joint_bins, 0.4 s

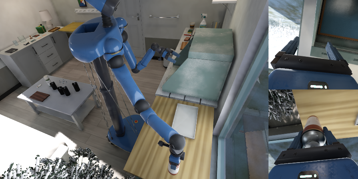R joints 57 51 52 0 -103 -37, 423 -734 1076, 0 0 -100, 33 94 0, 66. L joints -8 9 138 20 -80 -12, 556 71 1274, 81 -46 -37, 49 87 0, 94. Torso joints 801. Base. Camera 309 -1113 1993, -11 74 -66, 99 4 -12

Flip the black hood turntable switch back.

127 127 130 128 127 129 153 130 128 127 130 128 127 255 128 128 128 128
